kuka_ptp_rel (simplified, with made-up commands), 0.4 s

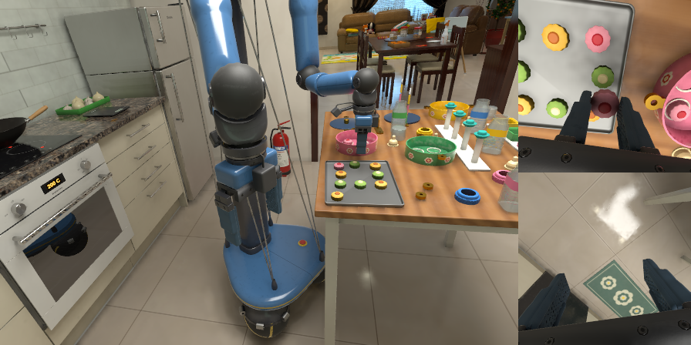R joints 37 29 85 0 -114 -37, 491 -525 201, 0 0 -100, 0 100 0, 94. L joints -23 -3 105 0 -103 50, 393 84 74, 0 -1 -100, -46 89 -1, 35. Torso joints 803. Base. Camera 800 -799 519, -63 61 -48, 73 68 -10

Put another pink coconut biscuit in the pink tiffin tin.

R: PTP_REL {A1 -0.02, A2 -0.06, A3 0.14, A4 -0.01, A5 -0.07, A6 0.01}
L: PTP_REL {A1 9.58, A2 -7.14, A3 7.32, A4 -0.04, A5 -0.30, A6 4.64}
L: GRIP(33.6)
